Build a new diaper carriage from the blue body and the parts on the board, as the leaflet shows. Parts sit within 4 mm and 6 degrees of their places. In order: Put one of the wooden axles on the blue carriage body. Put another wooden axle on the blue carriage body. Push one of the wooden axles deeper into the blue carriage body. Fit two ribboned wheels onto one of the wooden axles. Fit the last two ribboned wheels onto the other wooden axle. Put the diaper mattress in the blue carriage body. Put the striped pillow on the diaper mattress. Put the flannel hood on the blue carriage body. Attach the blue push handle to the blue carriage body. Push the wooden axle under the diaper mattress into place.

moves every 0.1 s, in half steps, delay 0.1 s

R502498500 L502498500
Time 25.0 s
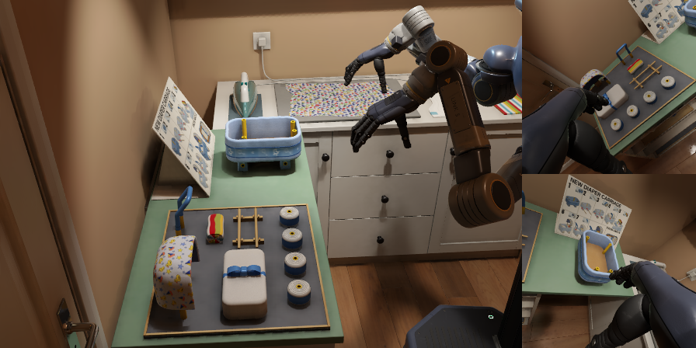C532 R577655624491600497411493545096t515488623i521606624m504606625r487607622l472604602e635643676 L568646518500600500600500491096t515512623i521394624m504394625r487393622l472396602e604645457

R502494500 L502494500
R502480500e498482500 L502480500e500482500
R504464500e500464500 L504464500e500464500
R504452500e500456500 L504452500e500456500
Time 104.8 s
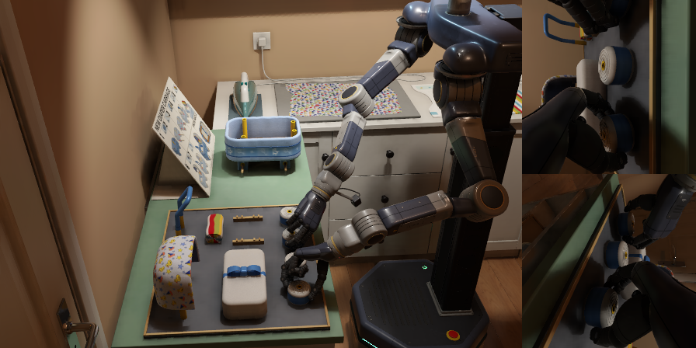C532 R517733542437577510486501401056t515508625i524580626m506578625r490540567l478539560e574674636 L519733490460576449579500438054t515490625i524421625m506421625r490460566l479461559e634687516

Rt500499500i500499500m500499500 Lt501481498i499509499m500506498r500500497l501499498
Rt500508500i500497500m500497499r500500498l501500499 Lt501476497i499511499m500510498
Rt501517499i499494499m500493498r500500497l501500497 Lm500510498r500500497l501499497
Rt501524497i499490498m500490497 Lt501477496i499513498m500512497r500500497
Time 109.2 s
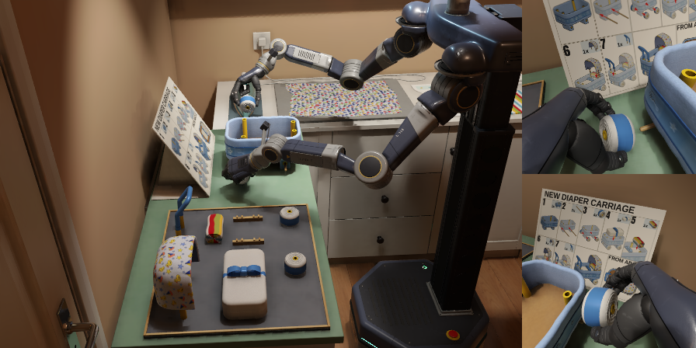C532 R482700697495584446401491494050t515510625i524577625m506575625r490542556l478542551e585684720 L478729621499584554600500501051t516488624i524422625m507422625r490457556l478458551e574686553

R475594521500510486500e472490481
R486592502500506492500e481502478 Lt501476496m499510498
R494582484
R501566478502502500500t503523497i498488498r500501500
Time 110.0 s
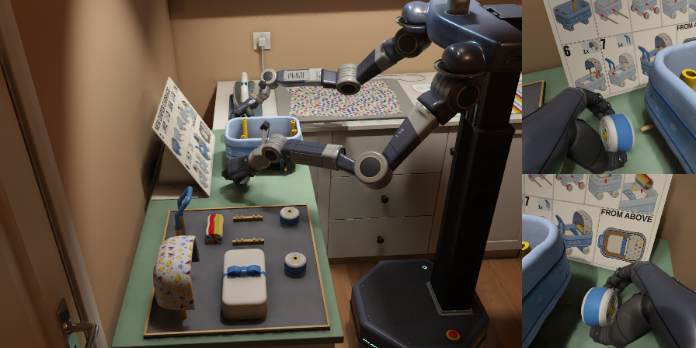C532 R477730697500584446400500500050t517510625i523577625m506574625r490543556l478542551e580685713 L478729620499584554600500501051t516488624i524422625m506422625r490457556l478458551e574686553

hold
hold
Rt500523497
R504498496 L502498496
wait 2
R502496498
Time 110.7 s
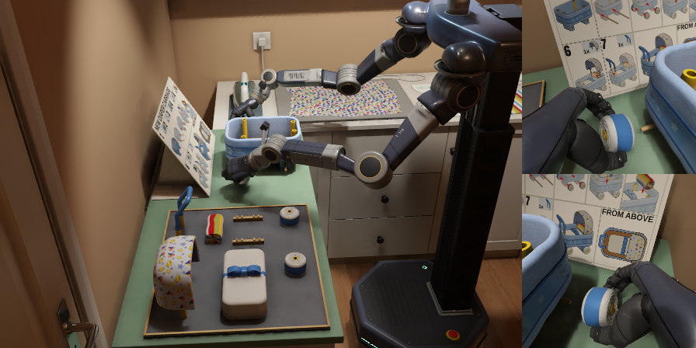C532 R477730697500584446400500500050t516510625i523577625m506574625r490543556l478542551e580685713 L478729620499584554600500501051t516488624i524422625m506422625r490457556l478458551e574686553

hold
R502498496 L504500500
R502504486 L504504508t500477496
R503510472 L502510518502502500500
R503512466500498500500 L502512520504502498500e488492514
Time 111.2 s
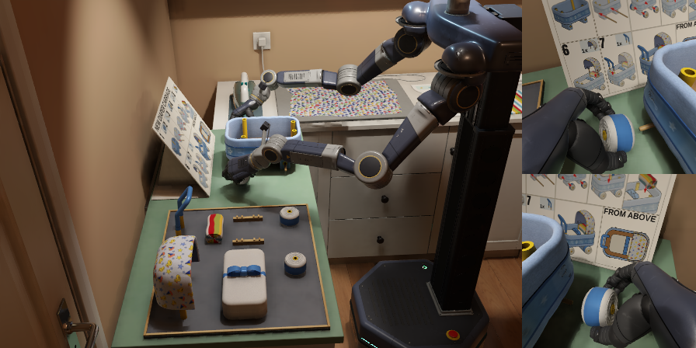C532 R477731695500584446400500500050t516510625i523577625m506574625r490543556l478542551e580686712 L479730621499584554600500501051t516488624i524422625m506422625r490457556l478458551e574686553

R505510468 L502510520
R505506476 L502506518
R502502482 L504502518
R502498488t500523496i499488498 L504500518
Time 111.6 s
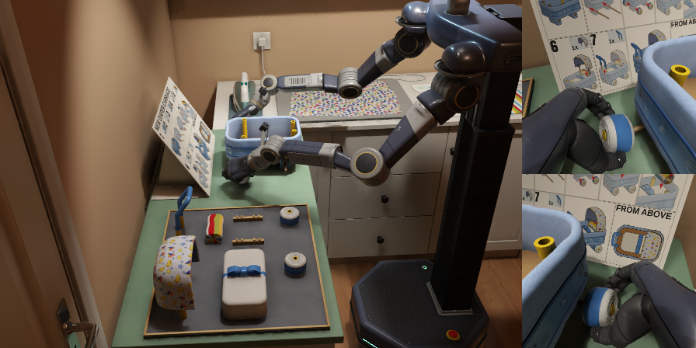C532 R477733689501584446400500499050t516510625i523577625m506574625r490543556l478542551e581688710 L478732626500583555600499500051t515488624i524422625m506422625r490457556l478458551e572685556

R502498492 L504502516
R502498494 L502500514
R502498494496500500500 L504502510502500500500
R502502498486500500500 L504504504514500500500
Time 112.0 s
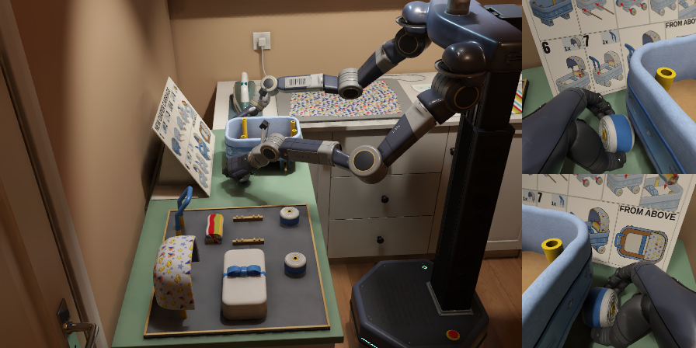C532 R477733687500584446400500499051t515510624i524576625m506574625r490543556l478542551e581688709 L478732630500583555600500500051t514488624i524422625m506422625r490457556l478458551e571685558

R502504502474500499500 L504506498526500501500
R502504502470500499500 L502508494532500501500t503477496i498512498m501511497
R502504500470500501500 L502508498532500501500
R502504492476500501500 L502506506524500501500
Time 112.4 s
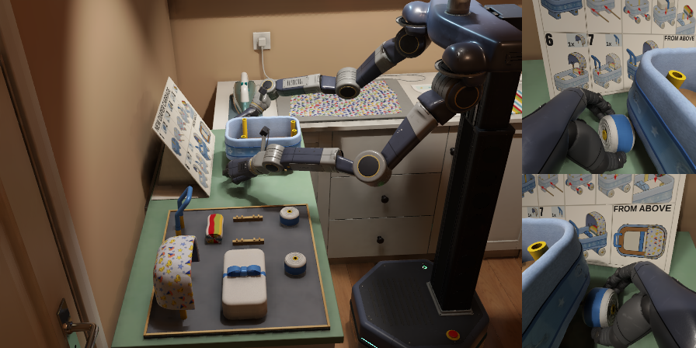C532 R477734687501572431400500499050t515510624i524576625m506574625r490543556l478542551e578687708 L478733630500571570600500500051t515489624i524423625m506423625r490457556l478458551e574688558

R502502482484500500500 L504504516516500500500
R503498466492500500500 L503500532510500500500
R503496456 L505498544
R503496462 L503498536
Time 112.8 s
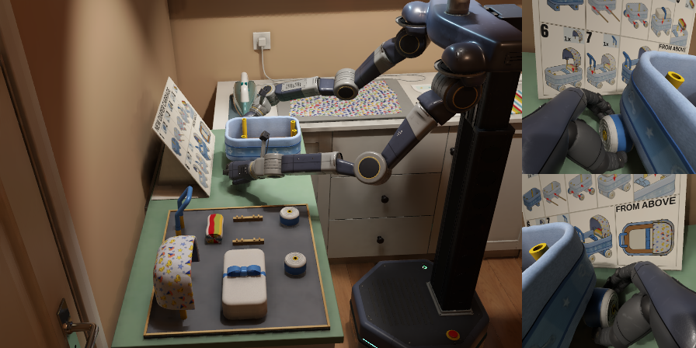C532 R477734681501565424400500499051t514510624i524576625m506574625r490543556l478542551e577687705 L478734635500563578600500500051t516489624i523422625m507423625r490457556l478458551e575691562

R503496474 L503496522
R504496486 L504496510
Rt503523497i499489498
R502496498
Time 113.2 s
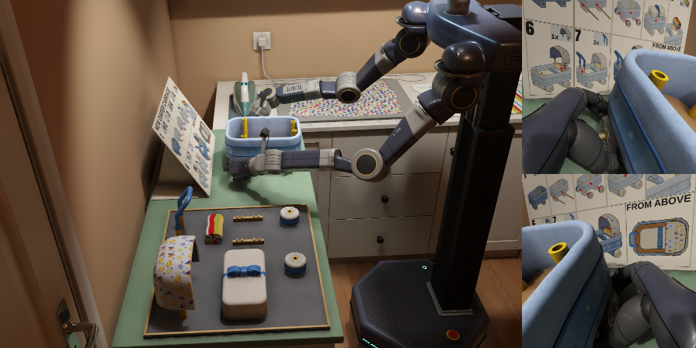C532 R477734677501565424400500499051t514510624i524576625m506574625r490543556l478542551e578690704 L478734640500563578600500500051t516489624i523423625m507423625r490457556l478458551e574690565

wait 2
Rt503518499i499492499m500492498 Lt501482498i499509499m500507499
Rt501506500i500497500m500497500 Lt500494500i500503500m500503500
Rt500499500i500501500m500501500 Lt500501500i500499500m500499500
Rt500498500i500502500m500502500 Lt500502500i500498500m500498500
Rt500497500i500503500m500503500 Lt500503500i500497500m500497500
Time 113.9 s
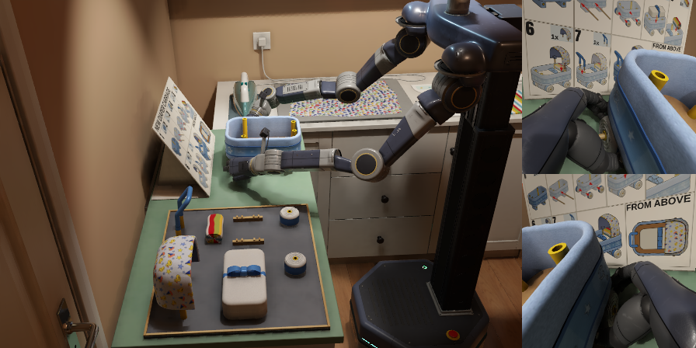C532 R477734677501565424400500499053t514508624i524577625m506575626r490543556l478542551e578689704 L478734640500563578600500500053t515490624i524422625m507422625r490457556l478458551e574690565

Rt500497500i500504500m500504500 Lt500504500i500496500m500496500
Rt501492500i500512500m500514500r500500503l500498504 L502498498t500508500i500490500m500490500r500502503l501502502
Rt501495500r500499504l500499503 Lt500505500r500503504l500501503
Rt501499500r500498507l501498506 Lr500502507l501502505
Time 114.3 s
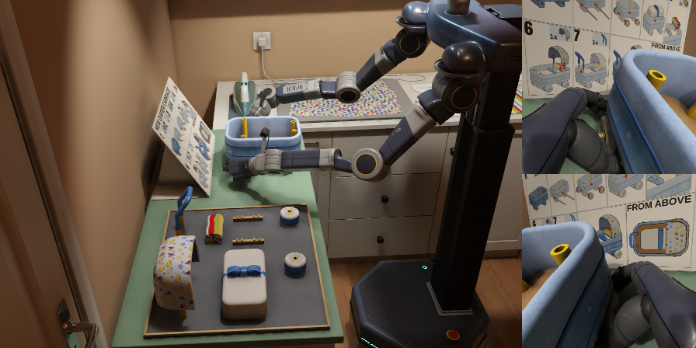C532 R477734677501565424400500499060t514505624i524580625m506579626r490543556l478542551e578689704 L478734640500563578600500500061t515493624i524418625m507418625r490457556l478458551e574690566

Rr500499504l501500503 Ll500501503
Rr500501503l500500503 Lt500499500r500500504
Rr500500502l500500502 Lr500500502l500500502
Rr500500502 Lr500500502
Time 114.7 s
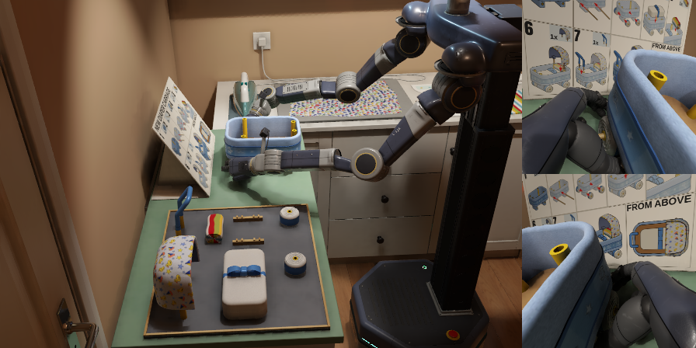C532 R477734677501565424400500499073t514502624i524590625m506590626r490541562l478540556e578689704 L478734640500563578600500500072t515498624i524410625m507410625r490460563l478460556e574690566

Lr500500502
Rr500499501l501500501 Ll500500502
R504496504t500497500i500504500m500504500r500499501 L504496494t500503500i500496500m499496500
R503490528 L503488470t500504500m499495500
R503480556r500500501l500499501 L503480442i500496500l501501501e507500460
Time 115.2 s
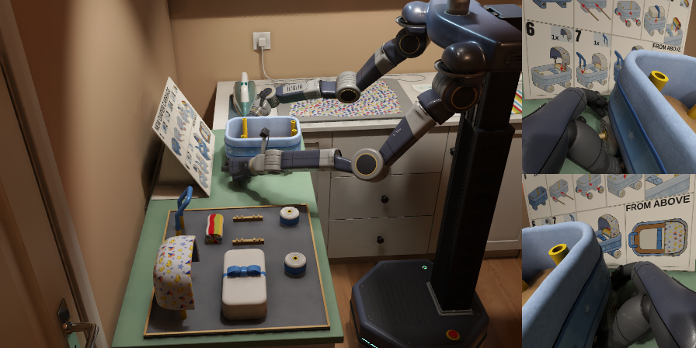C532 R477734678501565424400500499076t515501624i524592625m506592626r490541565l479540559e578689704 L478733639500563578600500500075t515498624i524408625m506408625r490460566l478460559e574690565

R508466574502498502500r500500501 L506474418498500500500
R516452576502496504500e499472542 L508470408496502502500
R529438545504494510500 L516468416488506504500
R540428507508492516500 L526468431480508506500
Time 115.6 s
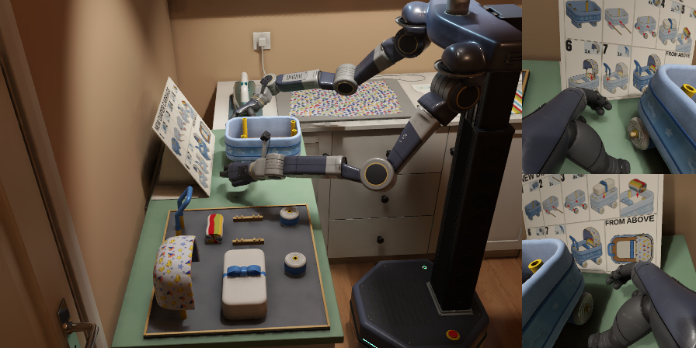C532 R479726694500566425400497497079t514500624i524594625m506594626r490540566l479539560e577684711 L479728621500565576600501499080t515500624i524406625m506405625r490460566l479461560e578691554

R548420485510488518500 L532468433474508509500
R554412481510486520500 L534468429472510511500
R554408479511486522500 L534466429470512509500e521490450
R554406479511486522500 L536466429468512509500e519486450
